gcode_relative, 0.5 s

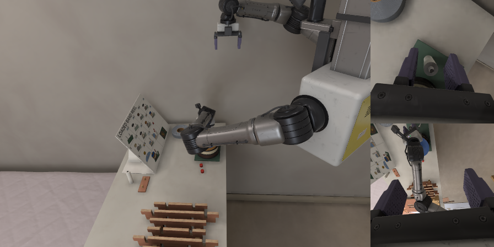R 546 28 574, 0 7 -100, -66 -75 -5, 94. L 642 134 102, 49 -21 -85, -39 -92 0, 44. Base. Camera -307 816 987, 70 -41 -59, -57 -81 -12

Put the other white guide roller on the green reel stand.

T2 G91 G1 X-15.6 Y65.6 Z48.9 A0.2 B0.9 C6.2 S44.1
